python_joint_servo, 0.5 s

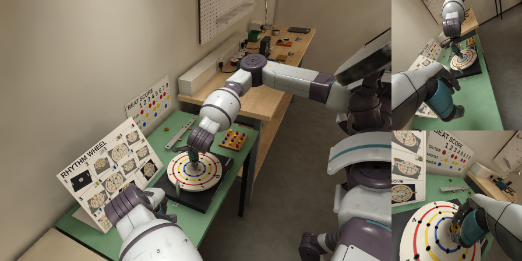R joints 117 19 -106 105 64 -106 143, 676 -3 103, 0 -2 -100, 55 -84 1, 21, tips 21 38 153, 34 79 155, 9 79 154. L joints 96 83 -69 112 112 -62 -43, 598 388 215, 1 0 -100, -42 91 0, 42, tips 22 -27 153, 34 -89 154, 9 -89 154. Torso joints 445. Base. Camera 246 748 923, 39 -70 -60, -89 -46 -4
right.servo_j([2.040, 0.337, -1.842, 1.840, 1.118, -1.850, 2.496])
right.gripper.move(0.021)
right.move_thumb(0.021, 0.038, 0.153)
right.move_index(0.034, 0.079, 0.155)
right.move_middle(0.009, 0.079, 0.154)
left.servo_j([1.678, 1.446, -1.206, 1.956, 1.946, -1.082, -0.744])
left.gripper.move(0.042)
left.move_thumb(0.022, -0.027, 0.153)
left.move_index(0.034, -0.089, 0.154)
left.move_middle(0.009, -0.089, 0.154)
torso.move(0.445)
base.move(0.000, 0.000, 0.000)

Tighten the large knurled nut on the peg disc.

right.servo_j([2.039, 0.338, -1.842, 1.841, 1.117, -1.850, 2.495])
right.gripper.move(0.038)
right.move_thumb(0.021, 0.029, 0.153)
right.move_index(0.034, 0.088, 0.154)
right.move_middle(0.009, 0.086, 0.154)
left.move_thumb(0.022, -0.026, 0.153)
left.move_middle(0.009, -0.090, 0.154)
